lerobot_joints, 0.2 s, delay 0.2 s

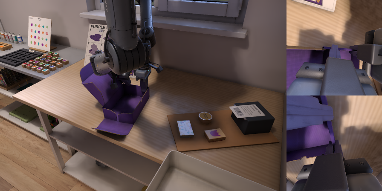R joints -12 39 -86 102 19 -64 88, -7 -147 56, -2 -5 -100, -31 -95 5, 9. L joints -5 1 -58 73 -42 -44 -17, 77 -168 81, -31 -49 -81, -92 38 12, 0. Torso joints 756. Base. Camera -44 768 619, 4 -83 -55, -100 -3 -3
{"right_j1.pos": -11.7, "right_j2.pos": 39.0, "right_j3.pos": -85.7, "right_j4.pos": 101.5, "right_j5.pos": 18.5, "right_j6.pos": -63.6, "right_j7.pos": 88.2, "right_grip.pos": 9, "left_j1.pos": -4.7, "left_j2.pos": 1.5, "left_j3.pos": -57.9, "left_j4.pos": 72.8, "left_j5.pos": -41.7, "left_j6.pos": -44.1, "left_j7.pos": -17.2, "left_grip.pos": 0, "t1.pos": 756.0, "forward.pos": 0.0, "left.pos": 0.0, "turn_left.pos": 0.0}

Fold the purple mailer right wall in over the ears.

{"right_j1.pos": -11.7, "right_j2.pos": 38.2, "right_j3.pos": -85.4, "right_j4.pos": 100.1, "right_j5.pos": 18.3, "right_j6.pos": -64.0, "right_j7.pos": 88.4, "right_grip.pos": 7, "left_j1.pos": -4.2, "left_j2.pos": 1.7, "left_j3.pos": -58.0, "left_j4.pos": 70.9, "left_j5.pos": -40.8, "left_j6.pos": -42.6, "left_j7.pos": -18.4, "left_grip.pos": 0, "t1.pos": 754.8, "forward.pos": 0.0, "left.pos": 0.0, "turn_left.pos": 0.0}
